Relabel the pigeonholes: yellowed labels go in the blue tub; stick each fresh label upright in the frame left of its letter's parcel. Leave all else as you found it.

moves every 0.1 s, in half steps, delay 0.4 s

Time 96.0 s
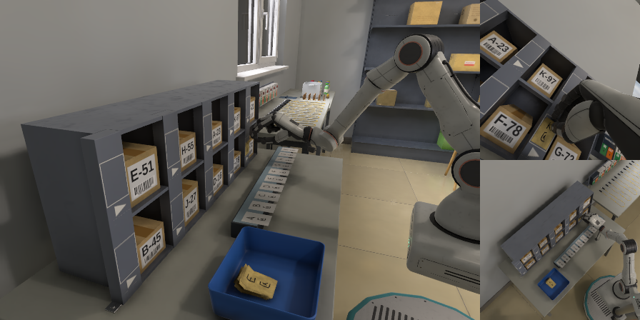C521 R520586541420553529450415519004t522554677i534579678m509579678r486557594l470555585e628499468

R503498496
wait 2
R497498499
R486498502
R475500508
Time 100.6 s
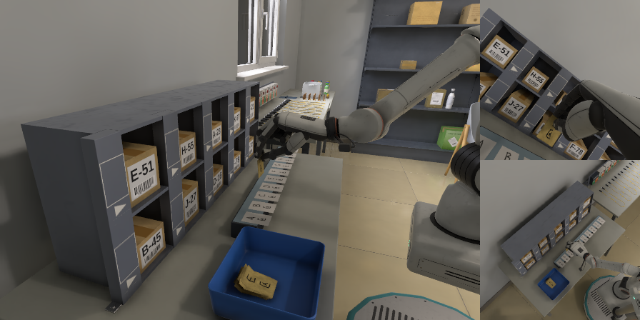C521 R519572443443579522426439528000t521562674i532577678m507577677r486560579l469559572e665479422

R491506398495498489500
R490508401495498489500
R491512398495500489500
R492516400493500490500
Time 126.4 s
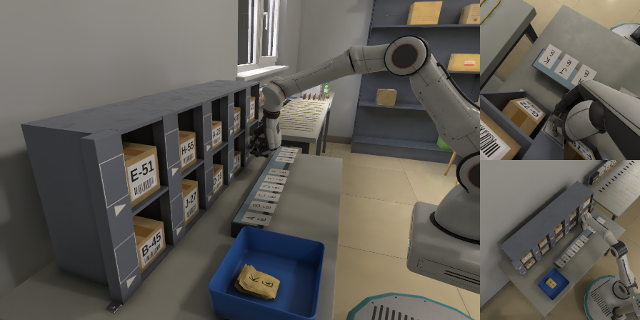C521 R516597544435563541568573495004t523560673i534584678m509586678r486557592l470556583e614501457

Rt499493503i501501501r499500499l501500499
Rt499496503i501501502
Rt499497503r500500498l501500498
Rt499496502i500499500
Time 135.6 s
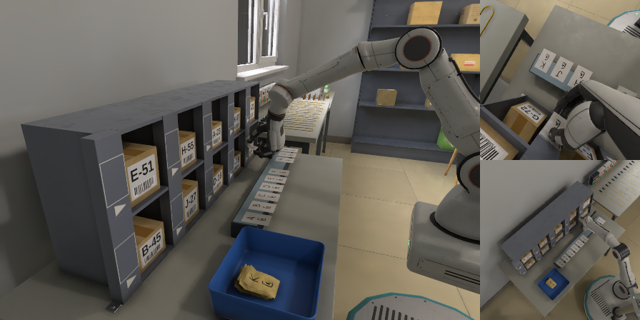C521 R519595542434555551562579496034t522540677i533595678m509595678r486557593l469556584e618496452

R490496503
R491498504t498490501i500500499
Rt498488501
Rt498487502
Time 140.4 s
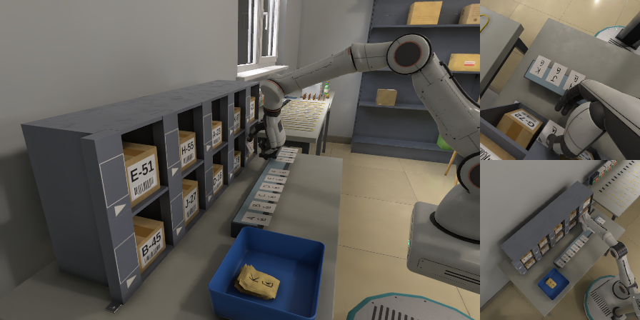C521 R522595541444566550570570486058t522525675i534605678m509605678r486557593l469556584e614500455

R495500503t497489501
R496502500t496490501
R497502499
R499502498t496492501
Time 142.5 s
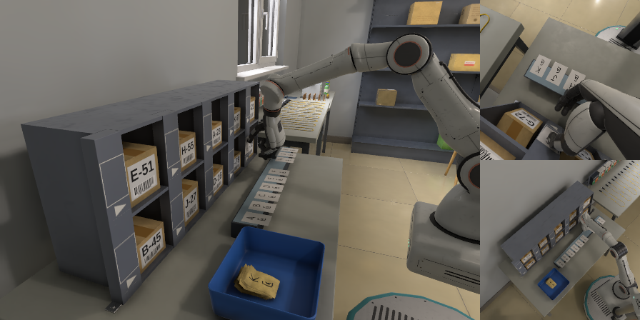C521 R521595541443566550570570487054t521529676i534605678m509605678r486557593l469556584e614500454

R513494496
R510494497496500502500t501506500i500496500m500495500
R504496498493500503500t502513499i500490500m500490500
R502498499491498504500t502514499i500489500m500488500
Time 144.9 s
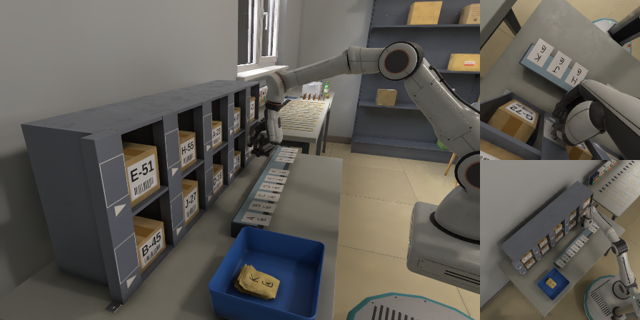C521 R519596544433569528563572472015t521549676i534585678m509585678r486557594l470556585e614505465

R490518503t500495501
R484498494t500498500
R496496469t500495501
R500498462t498492502
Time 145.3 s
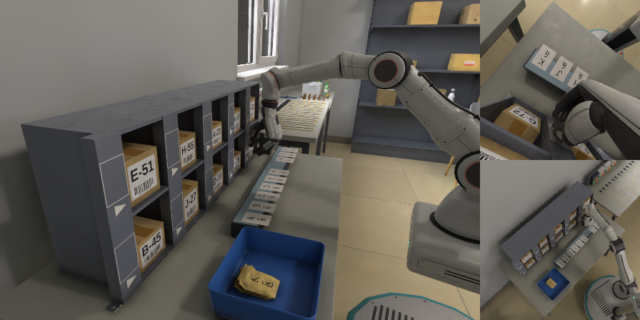C521 R519600545440576525570565470015t521549676i534585678m509585678r486557594l470556585e609512468

R487496486
R483498497
R497500475t499494502
R499500465t498491503
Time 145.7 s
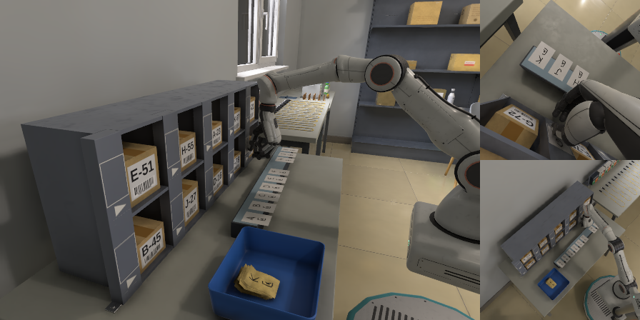C521 R518601542441576525570564470015t522549676i534585678m509585678r486557594l470556585e609510466

R486496485t497493502
R487486504501500502500
R506468499503500507500
R512462497506500513500t498488502
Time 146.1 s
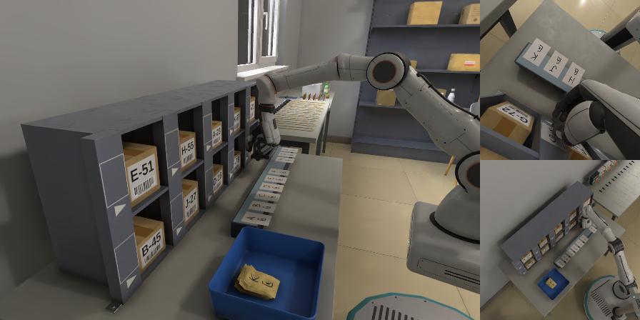C521 R516601538441577525570564470015t522549677i534585678m509585678r486557594l470556585e609509464

R496476502504500513500t498489502
R489490505503498512500
R506470499505498511500t499489502
R510458497504500509500t499487503
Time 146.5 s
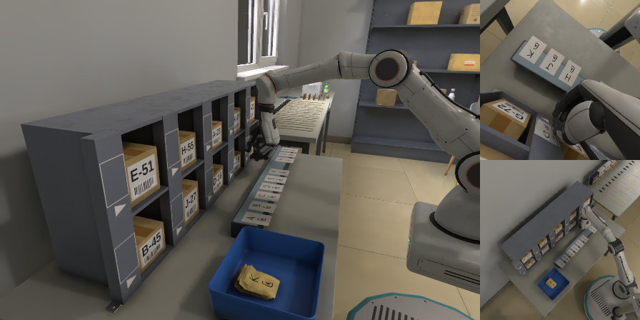C521 R516597537438574527568567471013t521550676i534585678m509585678r486557594l470556585e612505462

R494472505t499488503
R490496516
R514502524
R532504534t502486503
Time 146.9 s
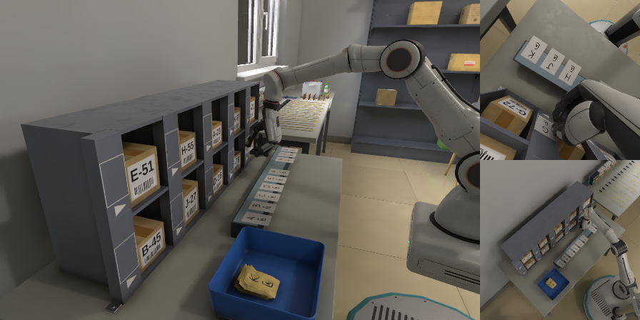C521 R516591537432567529562574473015t520548676i534585678m509585678r486557594l470556585e617500459

R528500540t503488502
R508496534t503494501
R484496521t503496501
Rt503496501
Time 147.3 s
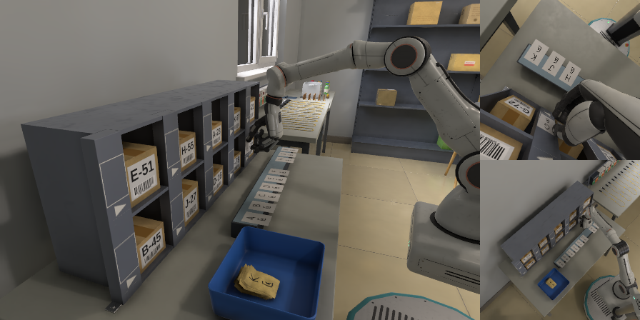C521 R518590540431567529561574473018t518546677i534585678m509585678r486557594l470556585e617501461

R506496495
R527490487t502489502
R535478481
R531476481t499503499
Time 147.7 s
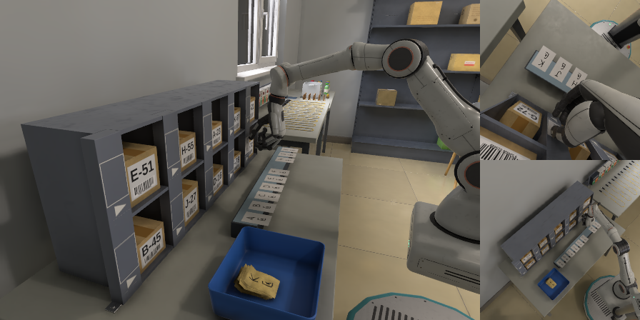C521 R519589546431567528561574473013t521550676i534585678m509585678r486557594l470556585e616503464

R517484490t499507499
R507494497t499507499
hold
hold
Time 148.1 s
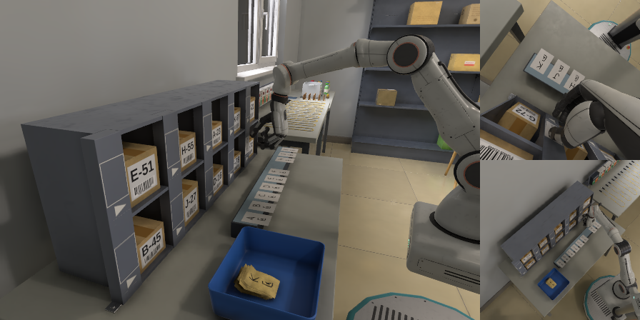C521 R524587543431566529561575473024t523540678i534585678m509585678r486557594l470556585e621498460

hold
hold
R517498512
R535496527501498502500
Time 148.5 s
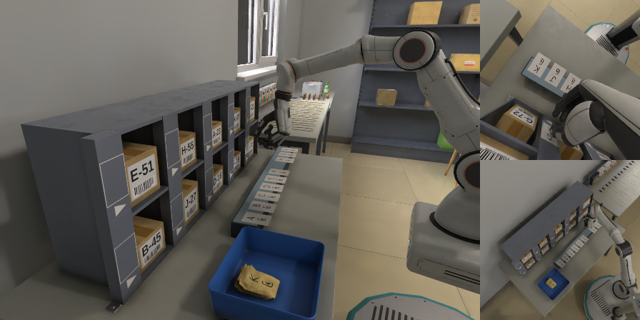C521 R525586542431567529561574473016t522547677i534585678m509585678r486557594l470556585e622497459

R556494546503498505500
R570494557503498507500
R580494566503496507500
R585494570503496505500
R586492572503498507500
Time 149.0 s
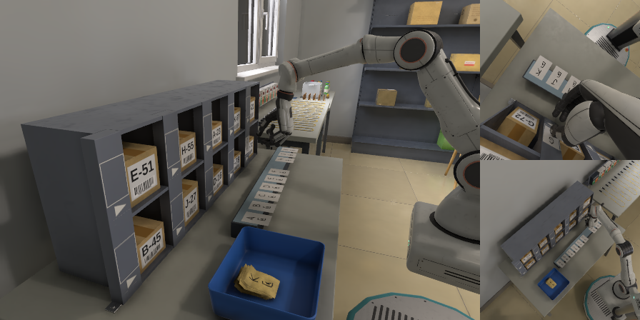C521 R530586546430566528561575474016t522547677i534585678m509585678r486557594l470556585e625496461

R586494572505498506500
R588494571505498506500
R585494570503498507500
R585494570503498505500
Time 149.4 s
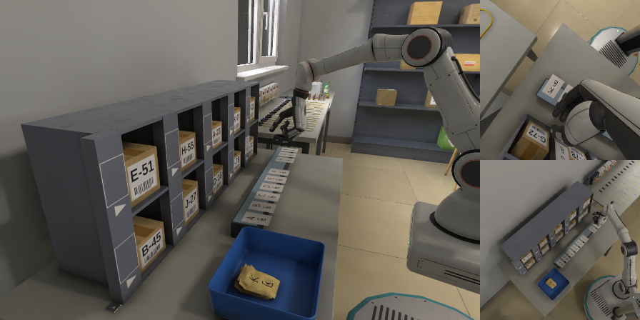C521 R547584562426562528557579477016t522547677i534585678m509585678r486557594l470556585e633495465

R587494569504498505500
R588492571505498506500
R582494569505498506500
R576494566505500506500
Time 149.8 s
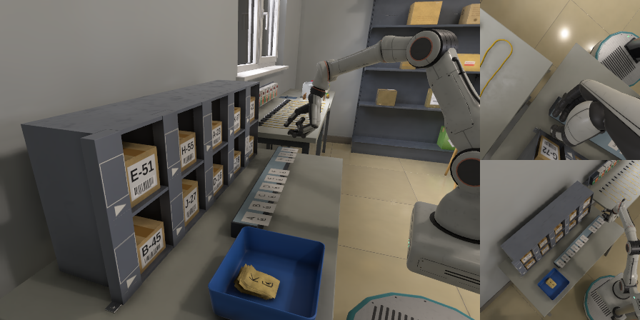C521 R565583578422556527553583480016t522547677i534585678m509585678r486557594l470556585e639498472

R570494557505500506500
R550494538
R535496526502500504500
R517496512
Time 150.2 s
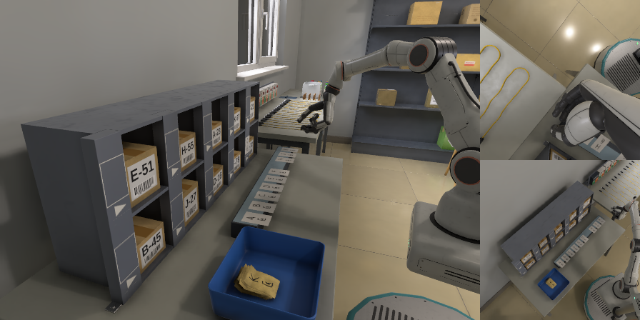C521 R583582595419552527549585483016t522547677i534585678m509585678r486557594l470556585e646503481

hold
hold
R501498497502500499500
R501498497
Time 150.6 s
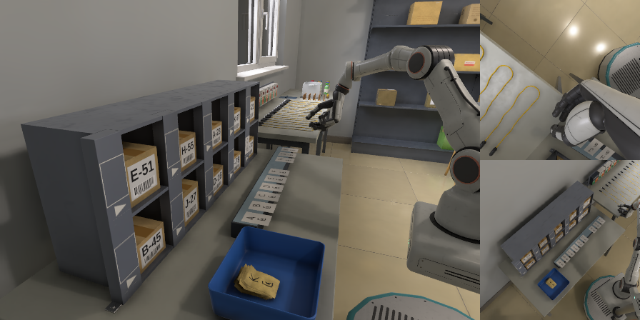C521 R593581603417549526546587484016t522547677i534585678m509585678r486557594l470556585e649507486

B500501500
B498508500
B495521500
B492535500
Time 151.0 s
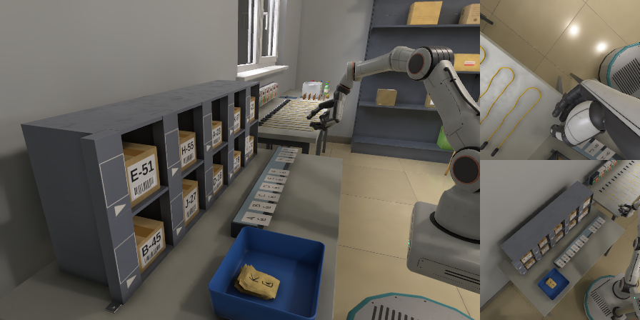C521 R593581604417549527546587485016t522547677i534585678m509585678r486557594l470556585e649507486

B490546500
B488554500
B488557499
B488553499
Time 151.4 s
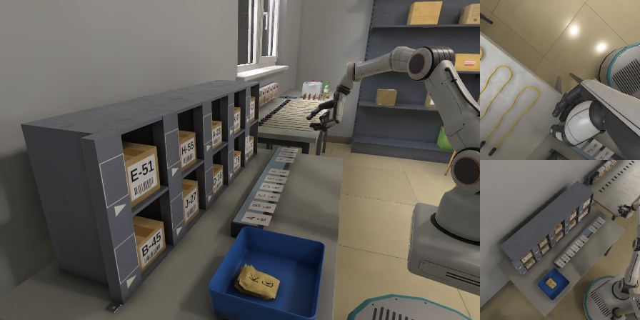C521 R591581598417549527546587485016t522547677i534585678m509585678r486557594l470556585e646506477

B489547500
B492537500
B495525500
B498511500
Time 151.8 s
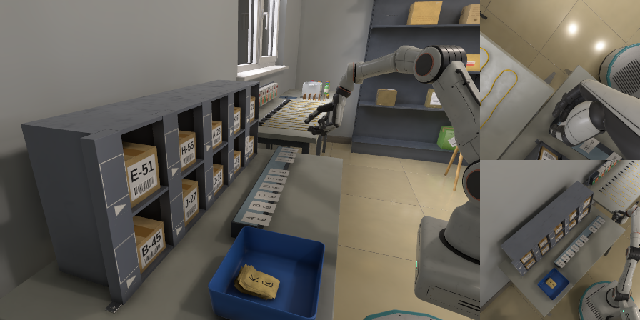C521 R583581575417549527546587485016t522547677i534585678m509585678r486557594l470556585e638506454

hold
hold
hold
hold
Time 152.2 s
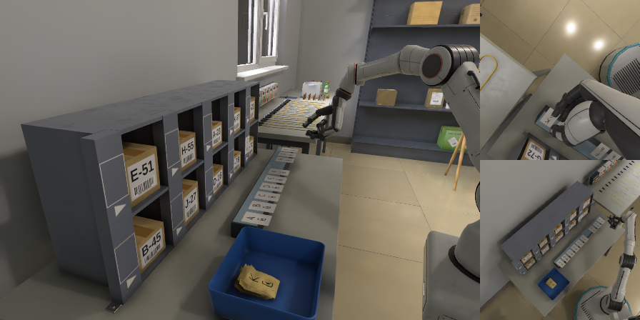C521 R578581561417549527546587485016t522547677i534585678m509585678r486557594l470556585e634506443

hold
R501506497e500508500
R501522497e500524500
R501538497e500538500
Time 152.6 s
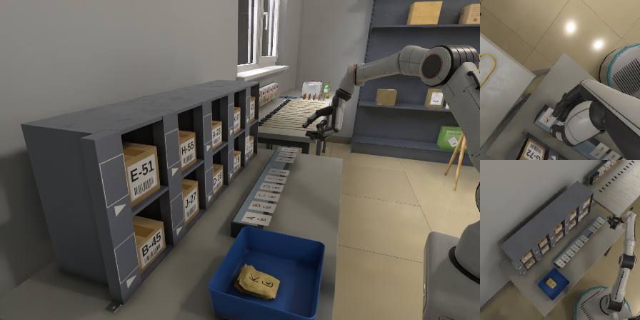C521 R578581561417549527546587485016t522547677i534585678m509585678r486557594l470556585e634507443

R499544498e500542500
R501542497e500540500
R501530497e499538498
R501514497e499526498
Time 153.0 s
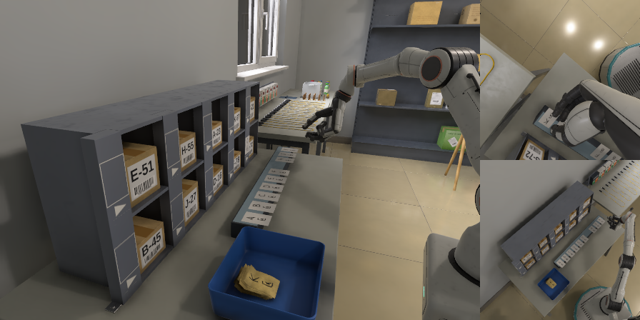C521 R578585561417549527547587485016t522547677i534585678m509585678r486557594l470556585e634511443

hold
hold
hold
hold
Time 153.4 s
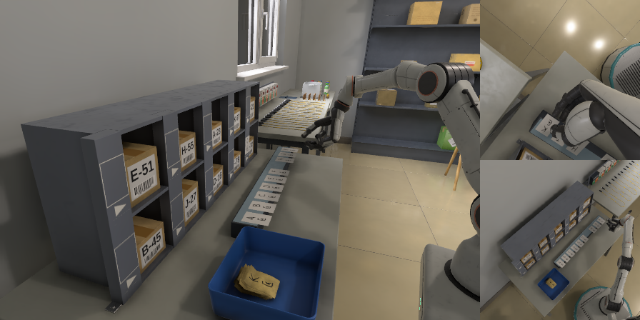C521 R578594561417549527546587485016t522547677i534585678m509585678r486557594l470556585e634519443

hold
hold
hold
hold
hold
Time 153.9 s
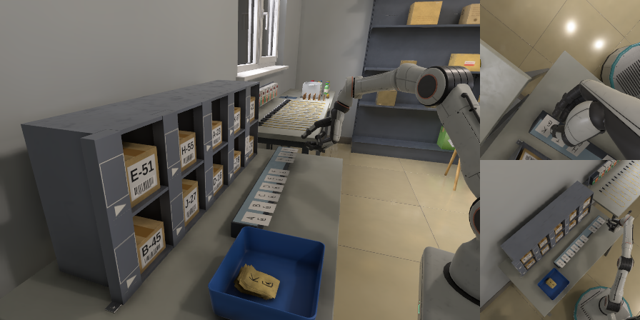C521 R578594561417549527546587485016t522547677i534585678m509585678r486557594l470556585e634519443

R501502497
R496516497
R492534497
R488544497
R484546499
R480534501
R478520504t500503500i500497500m500497500
R476508505t500506500i500495500m500495500
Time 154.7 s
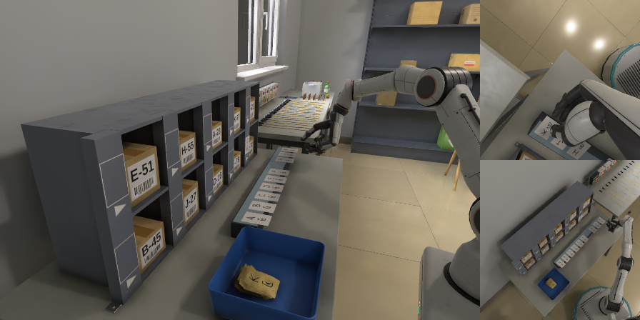C521 R577599561417549527547587485016t522547677i534585678m509585678r486557594l470556585e634520444

R478504504i500495500m500495500
R486498502t499506500i500494500m500495500
Rt499505500i500495500m500495500
Rt500505500i500494500m500495500
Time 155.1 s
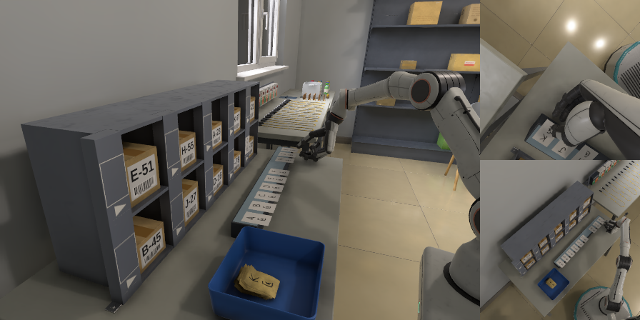C521 R572606562417549527546587485013t522549677i534583678m509584678r486557594l470556585e631523447

Rt500502499i499499499m500499499
R501496497m500501499r500500499l500500499
R499494498r500501498l500500498
R501490497
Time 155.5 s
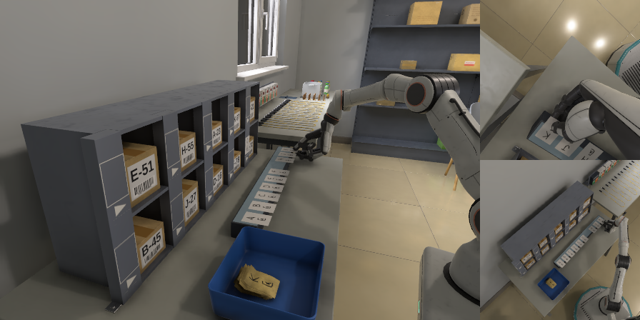C521 R570607563417549527546587485000t521555677i534577678m509577678r486557594l470556585e630524447

R499486498
R497482499i500499500r500500499
R496478500
R496472500
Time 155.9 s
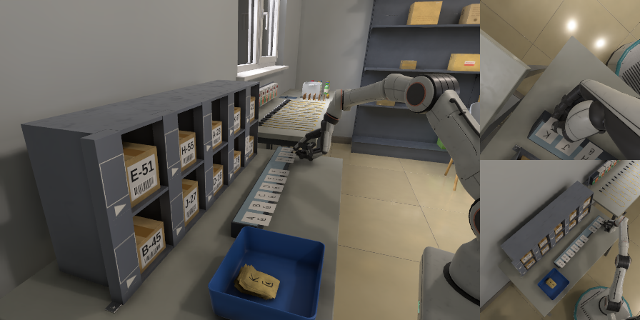C521 R569606563417549527546587485000t521556676i533577678m509578678r486557593l470556583e630524447

R495466498
R494458496
R491450491501500502500
R480446472503500505500
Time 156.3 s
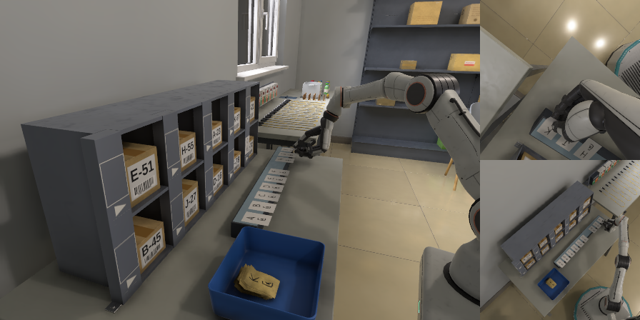C521 R569602563417549527547587485000t521557676i533576678m509578677r486557592l470556583e630524447

R465444450504500509500
R454446433505502515500
R450446424507502519500
R452448423507500519500
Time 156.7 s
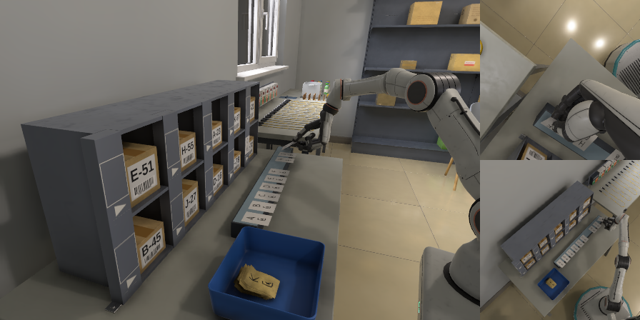C521 R567593562417548527546588485000t521557676i533576678m509578677r486557592l470556583e630520443

R453450425507500519500
R450450424508500521500
R450448424508498521500
R450448424506498522500
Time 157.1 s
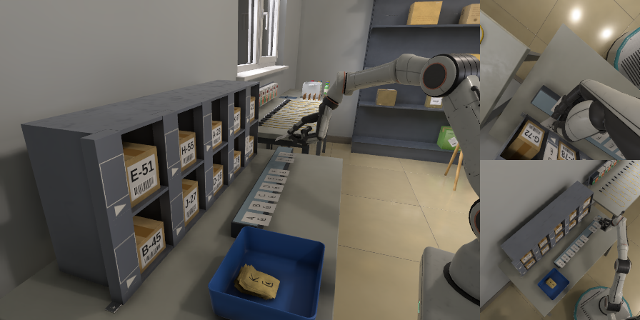C521 R557581548412536531535593489000t521557676i533576678m509578677r486557592l470556583e631507428

R451450426505500520500
R451450426507500519500
R451450426508498521500
R449450427508498521500
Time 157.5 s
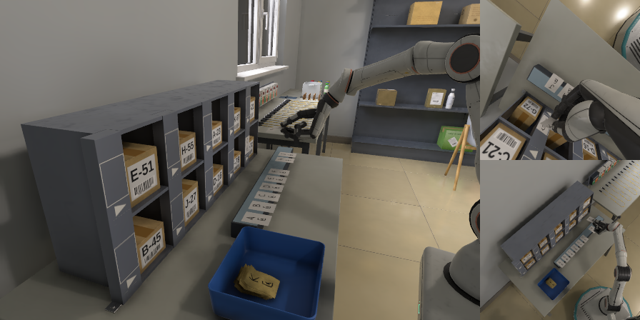C521 R546569531408520533519598494000t521557676i533576678m509578677r486557592l470556583e634498412

R450450429507500519500
R448450425508500521500
R451450426508498521500
R454456433507498519500
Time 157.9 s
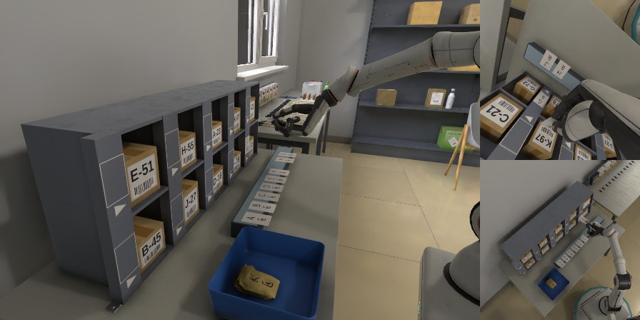C521 R535558515406504534504600499000t521557676i533576678m509578677r486557592l470556583e637494398

R462462445505500515500
R471472458503498512500
R483480473503498507500
R494490487
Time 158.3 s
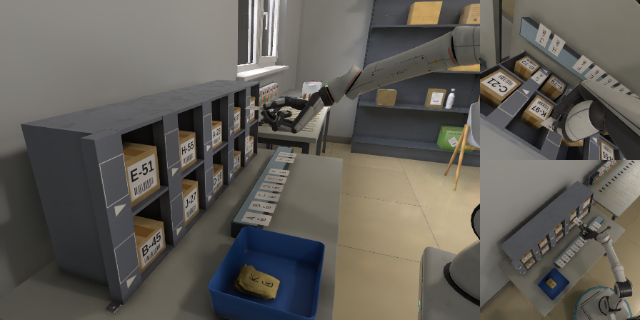C521 R523546499407488534489599505000t521557676i533576678m509578677r486557591l470556583e641492387

R497494495
hold
hold
hold
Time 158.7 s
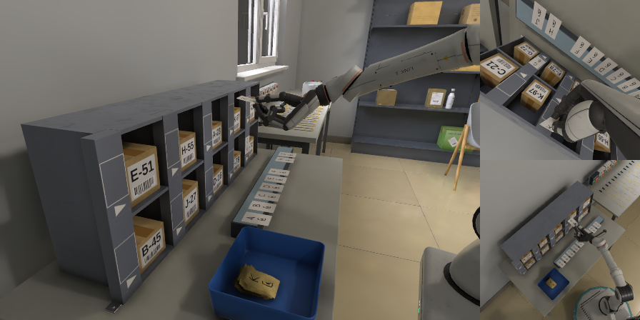C521 R518541491408480534481598508000t521557676i533576678m509578677r486557592l470556583e643492384

hold
hold
R503498501
hold
hold
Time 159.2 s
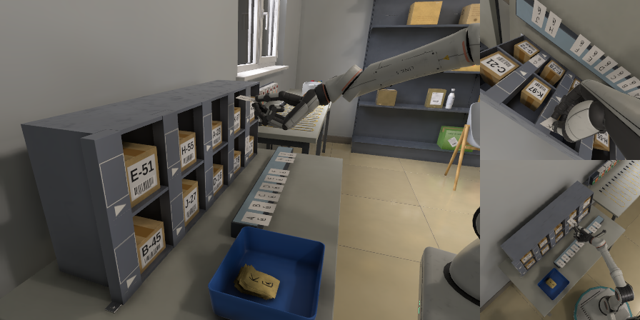C521 R518540490408480534481598507000t521557676i533576678m509578677r486557592l470556583e643492384

hold
R487514506498498514500
R476526514498496523500
R477538518499498516500
R486536509500500504500
R488538503495500489500
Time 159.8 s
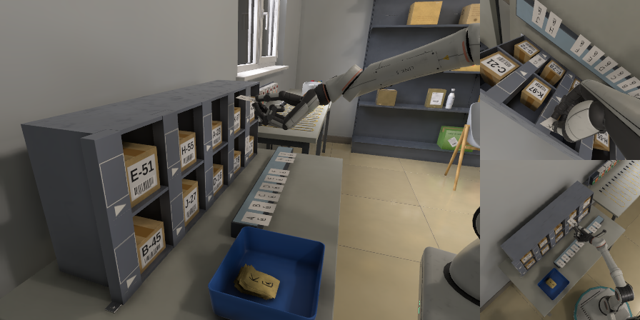C521 R517540491408479533480598507000t521556676i533576678m509578677r486557591l470556583e642492385

R486532502491500478500
R487516504490500474500
R489506505491500476500
R489502505491500476500
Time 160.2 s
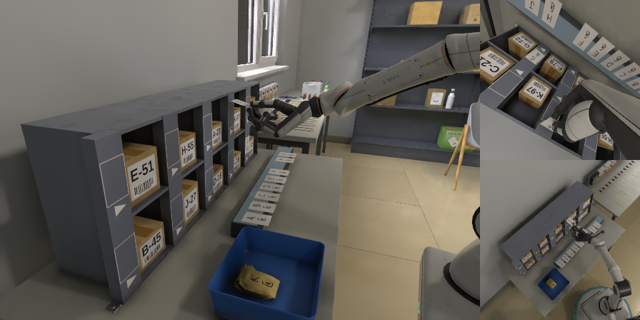C521 R513548493410472533472596505000t521557676i533576678m509578677r486557591l470556583e637493392

R487504504489500477500
R487502504490500478500
R487500506492500479500
R487498506493500481500
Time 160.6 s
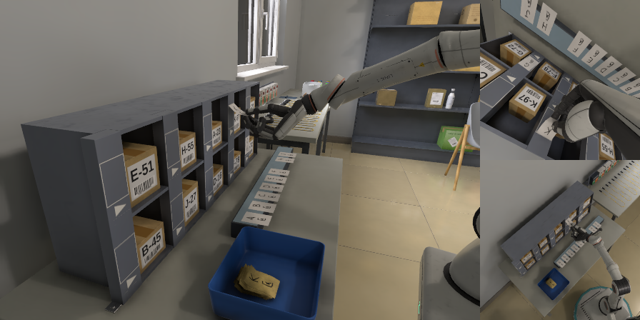C521 R510553494406491534490599499000t521557676i533576678m509578677r486557591l470556583e635493394

R485498505493500481500
R480498505491500476500
R479496508489500472500
R483496506491500478500
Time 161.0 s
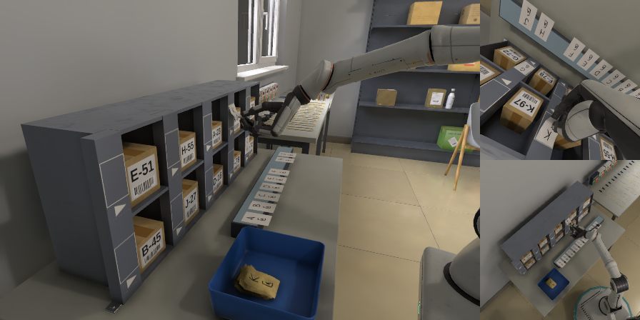C521 R506554496406509534507599492000t521557676i533576678m509578677r486557591l470556583e630495397

R488496503496500487500
R495498503497500495500
R498498501
R500498500500500500500
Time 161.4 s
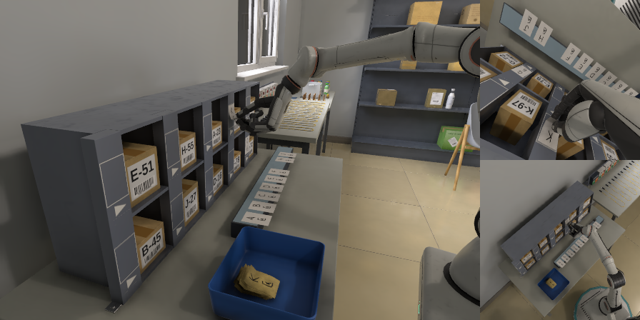C521 R503555497410529532526596485000t521557676i533576678m509578677r486557591l470556583e622498404

R502496499
hold
hold
hold
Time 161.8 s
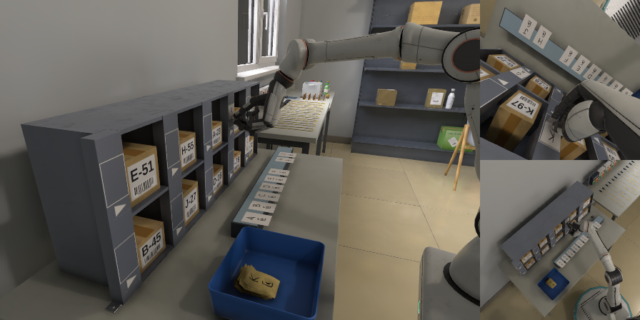C521 R501556498411534532530594484000t521557676i533576678m509578677r486557591l470556583e620499406

R500500500
R497500504
R495500504
R502498499
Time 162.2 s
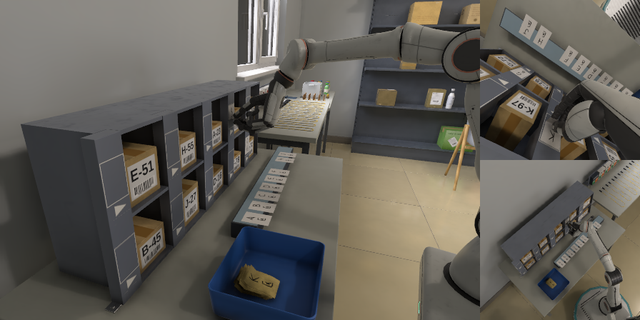C521 R501555498411534532530594484000t521557676i533576678m509578677r486557591l470556583e621499405

hold
hold
hold
hold
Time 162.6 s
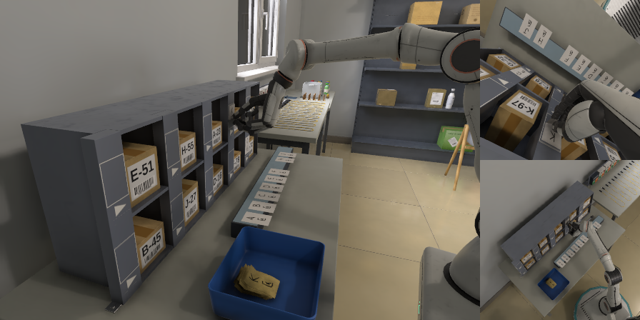C521 R501556498411534532530594484000t521556676i533575677m509578677r486557591l470556583e620500406

hold
R501496502
R497496504
R495498503
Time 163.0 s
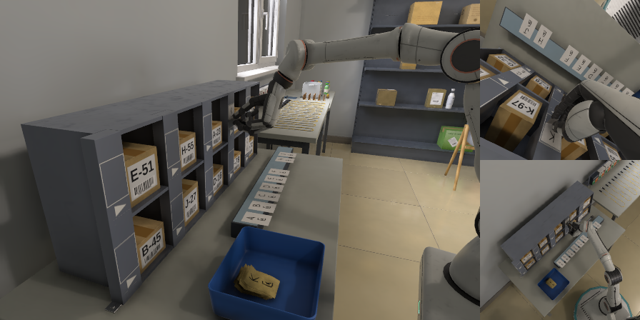C521 R501556498411534532530594484000t521556676i533576678m509578677r486557591l470556583e620500406

R493498503
hold
hold
Rm500499500
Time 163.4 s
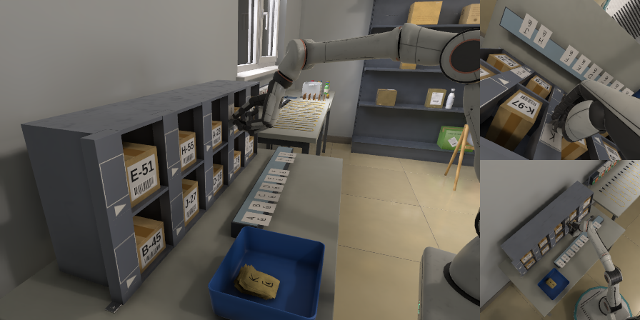C521 R501556498412534532530594484000t521557676i533576677m509578677r486557591l470556583e620500406

hold
R496500500t500499500m500499500
R494500501t500495500i500504500m500503500
R490502503t500488501i501511501m500509500r499500501l501500501
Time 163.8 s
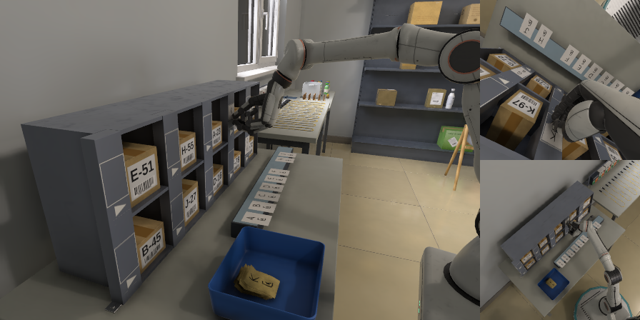C521 R500555498412534532530594484000t521557676i533576678m509579678r486557591l470556583e619500406

Rt500483501i500515500m500514500r499500502l501500502
R494506501t500481502i500512500m500512500r500500502
Rt500478504m500509500l500500501
R497508499t500475505m500509500
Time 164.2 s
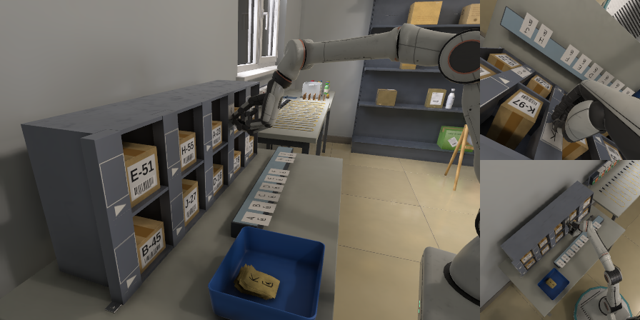C521 R500555498411534532530594484000t521558675i533579678m509580677r486557591l470556583e619500407

R498506501t500474505m500504500
R496502502t500475504m500499500
R496502502t500475504m500497500
R496500502t500475504
